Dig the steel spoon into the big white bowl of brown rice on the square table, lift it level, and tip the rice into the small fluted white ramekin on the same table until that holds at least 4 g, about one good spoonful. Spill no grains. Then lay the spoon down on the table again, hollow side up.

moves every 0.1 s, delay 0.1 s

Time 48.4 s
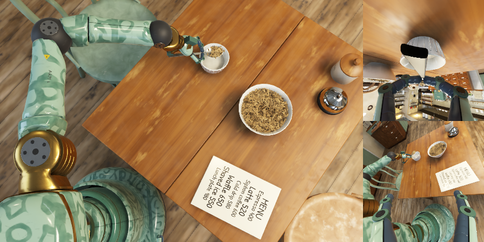C576 R501643223515564575576541449083t500450596i500549597e499661148 L516708349566575509495493600002t500505584i500493585e426661334

L498502500510500519500
L499500499511500520500
L500499499511500521500
L502498498511500521500
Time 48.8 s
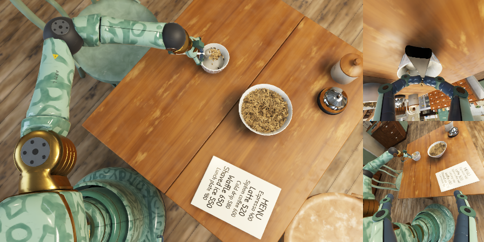C576 R501643223515564575576541449083t500450596i500549597e499661148 L515710349538590523501475597002t500505584i500493585e435660335

L503497497511500521500
L503497497512500521500
L503497497512500521500
L504496496511500521500
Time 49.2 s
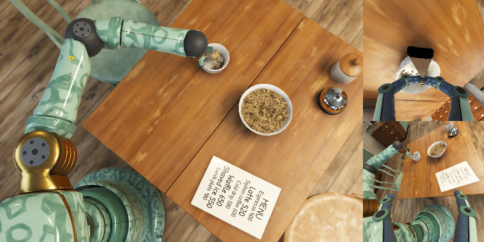C576 R501643223515564575576541449083t500450596i500549597e499661148 L516709349513592536510463592002t500505584i500493585e448659332

L505496496511499521500e536495487
L505496496511500521500e539494484
L506496496511500521500
L506496495511500521500
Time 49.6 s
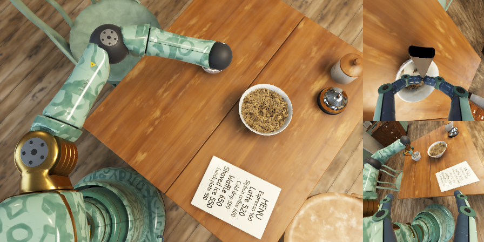C576 R501643223516564575576541449083t500450596i500549597e499661148 L519707348481583552524453585001t500505584i500493585e463657327

L506497495512500521500
L506497495511500520500
L505498496511500520500
L504497496510500518500
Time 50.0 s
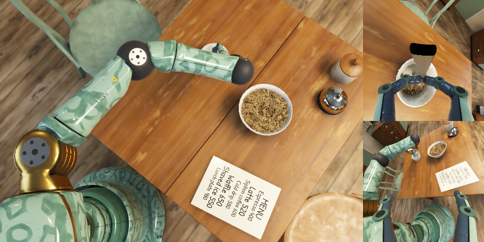C576 R501643223515564575576541449083t500450596i500549597e499661148 L521706346458564564540450577001t500505584i500493585e477659317

L503498497508500515500
L502498497505500510500
L501498498504500506500
L500498499502500503500
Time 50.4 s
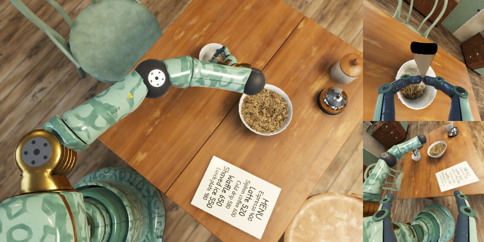C576 R501643223515564575576541449083t500450596i500549597e499661148 L522706346450554568546450573001t500505584i500493585e484663309

hold
L498499499
hold
hold
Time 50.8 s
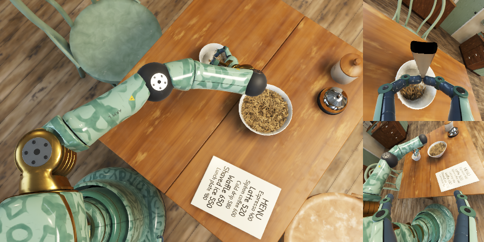C576 R501643223515564575576541449083t500450596i500549597e499661148 L522706346449553568547450573002t500505584i500493585e484663309

hold
hold
L498499500
L497499500
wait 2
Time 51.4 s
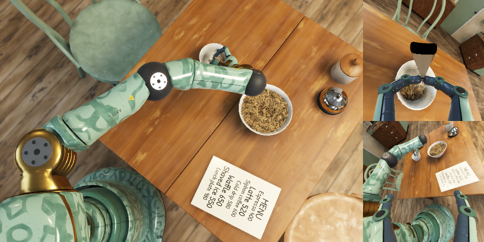C576 R501643223515564575576541449083t500450596i500549597e499661148 L522706346449553568547450573002t500505584i500493585e484663309

hold
L497499500498500497500
L496498501496500493500
L494498502493500487500
L492497503491500481500
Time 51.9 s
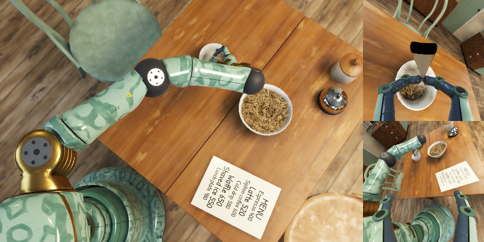C576 R501643223515564575576541449083t500450596i500549597e499661148 L521706346455562565541450576002t500505584i500493585e479660314

L490497503488500476500
L490496504485500472500
L490496504484500470500
L490497504485500470500
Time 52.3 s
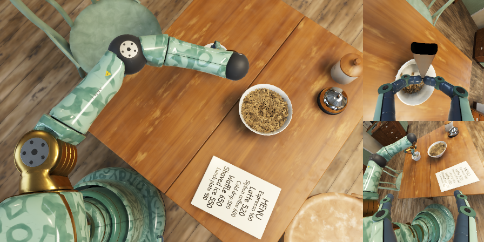C576 R501643223515564575576541449083t500450596i500549597e499661148 L518705348485585550522454586001t500505584i500493584e462657327

L491498503485500471500
L492499503484500471500
L493499502484500470500
L494499501485500470500
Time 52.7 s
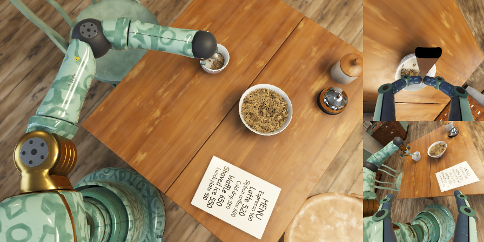C576 R501643223515564575576541449083t500450596i500549597e499661148 L516705349525592529504469595001t500505584i500493584e441659334

L496500500485500471500
L496501498485500472500
L491501494486500474500
L486502488488500478500
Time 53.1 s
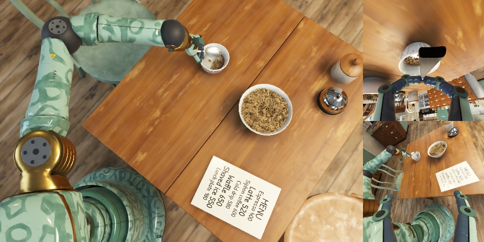C576 R501643223515564575576541449083t500450596i500549597e499661148 L514706348561578511495490599001t500505584i500493584e426660334

Re500501500 L481503482492500484500e470505496
L477506478495501490500
L475508475497501494500
L473512475
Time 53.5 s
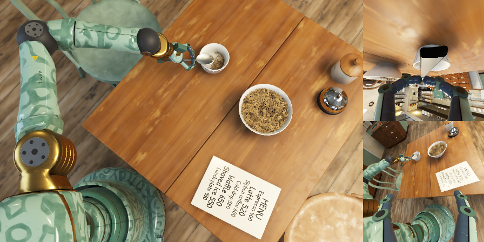C576 R501643223515564575576541449083t500450596i500549597e499661148 L506708341573568505494499600001t500505584i500493584e413662332

L476515477499500500500
L480518481
L486519486500500502500
L491519491
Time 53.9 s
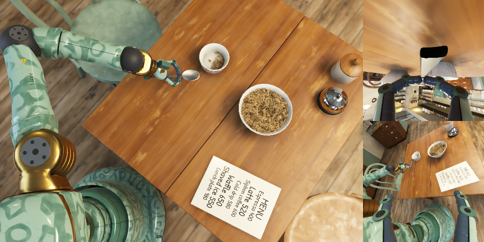C576 R501643223515564575576541449083t500450596i500549597e499661148 L497716331573568504494500600001t500505584i500493584e407662330

L495517495500500502500
L497515498
L499511499
L500507500
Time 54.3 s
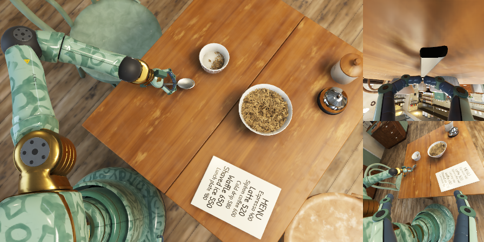C576 R501643223515564575576541449083t500450596i500549597e499661148 L496722330572569504494501600002t500505584i500493584e408664331

L499504500
L499502499
hold
hold
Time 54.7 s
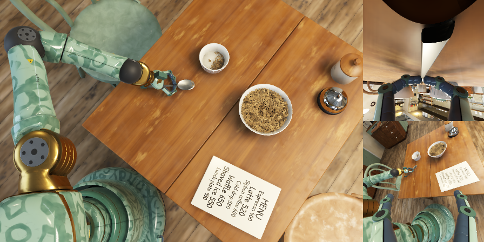C576 R501643223515564575576541449083t500450596i500549597e499661148 L496724330572569504494501600001t500505584i500493584e409664331

hold
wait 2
L500499499
hold
L500499500
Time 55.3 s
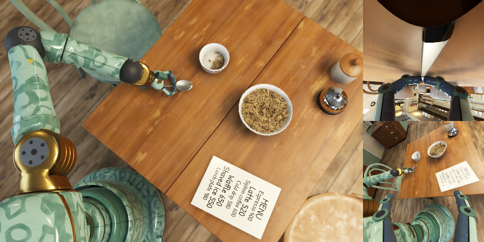C576 R501643223515564575576541449083t500450596i500549597e499661148 L496724330572569504494500600001t500505584i500493584e409664331

L500499500
hold
Li500506497
hold
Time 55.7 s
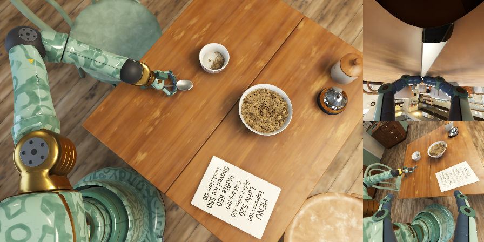C576 R501643223515564575576541449083t500450596i500549597e499661148 L496724330572569504494500600001t500505584i500493584e409664331

hold
hold
Lt500497498i500505498
L499498499t500499499i500502499
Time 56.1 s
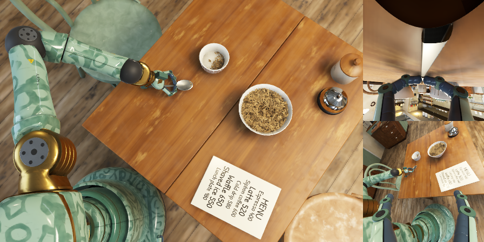C576 R501643223515564575576541449083t500450596i500549597e499661148 L496724330572569504494500600001t500505584i500493584e409664331

Lt500501500i500499500
L499497499t500504500i500497500
L500496499t500506500i500494500
L499494499t500517500i500484500
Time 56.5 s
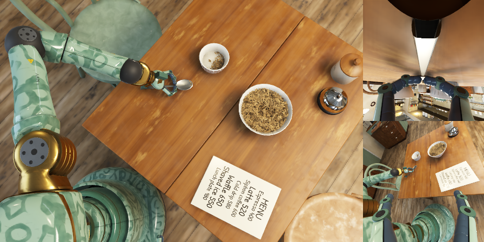C576 R501643223515564575576541449083t500450596i500549597e499661148 L496724330572569504494500600005t500507584i500491585e409664331

L498488498500500502500t500522503i500474507e496499499
L496480497500500504500t500522508i500474510
L492470493500500508500t500518509
L489462489500500512500i500492503
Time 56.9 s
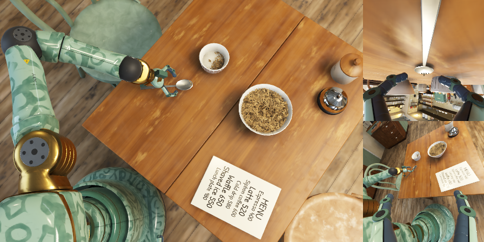C576 R501643223515564575576541449083t500450596i500549597e499661148 L494716329567574504494500600060t500534592i500463594e406662330

L486456486500500515500e493495497
Re500500500 L484453484499500516500e498498499
L484454485499500516500e505498501
L485459486499500516500
